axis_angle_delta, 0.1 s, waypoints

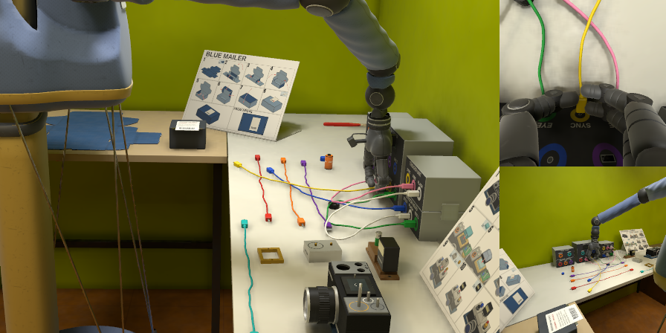R 823 -267 27, 8 4 -100, 17 98 6, 5, tips 0 -17 160, 15 6 160, -15 14 160. Base. Camera 90 -1874 640, 21 93 -31, 98 -22 3

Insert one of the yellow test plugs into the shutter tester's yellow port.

position: 1.5 -0.3 0.0; rotation: -0.02 0.24 0.97 0.3; gripper: 0.0; thumb: 0.0 2.9 -2.2; index: 0.0 -2.2 -1.5; middle: 0.0 -2.3 -1.4
base: 0.0 0.0 0.0
